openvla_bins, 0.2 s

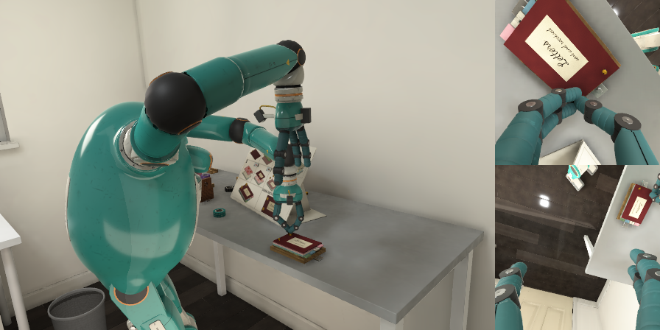R 97 8 837, 7 97 24, 46 -25 85, 126, tips 0 -75 146, 12 74 147, -12 74 147. L 132 198 1199, 6 97 24, -100 5 9, 0, tips 0 4 143, 12 -3 145, -12 -8 146. Base. Camera 539, -6 -97 -24

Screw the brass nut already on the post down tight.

128 128 128 128 128 128 255 128 128 128 128 128 128 128 128 128 127 121 126 128 128 128 0 128 132 130 128 125 129 128 124 129 128 128 128
